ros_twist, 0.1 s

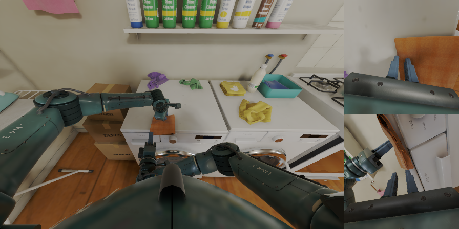R 446 108 869, 100 6 -5, -6 21 -98, 20. L 586 39 872, 39 -12 -91, -88 25 -41, 15. Base. Head 0 45. Camera 110 0 1359, 71 0 -71, 0 -100 0

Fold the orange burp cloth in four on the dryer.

right_twist: {linear: {x: 0.000, y: -0.003, z: -0.003}, angular: {x: 0.52, y: 0.00, z: -0.09}}
right_gripper: {position: 0.020}
left_twist: {linear: {x: 0.000, y: 0.010, z: 0.030}, angular: {x: 0.00, y: 0.00, z: 0.00}}
left_gripper: {position: 0.015}
cmd_vel: {linear: {x: 0.000, y: 0.000}, angular: {z: 0.00}}
head: {pan: 0.00, tilt: 0.00}
